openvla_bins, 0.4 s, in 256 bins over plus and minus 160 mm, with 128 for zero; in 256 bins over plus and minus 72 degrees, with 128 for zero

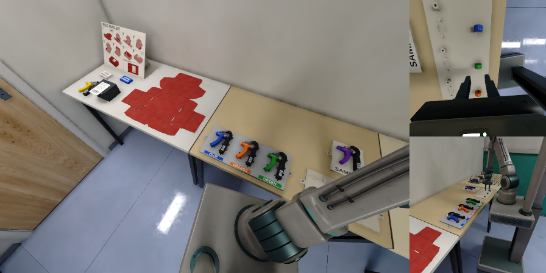R 563 262 633, 0 56 83, -38 77 -51, 32. Base. Camera 1563, 0 -55 -84

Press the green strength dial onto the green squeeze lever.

132 138 138 128 130 132 74 128 128 128
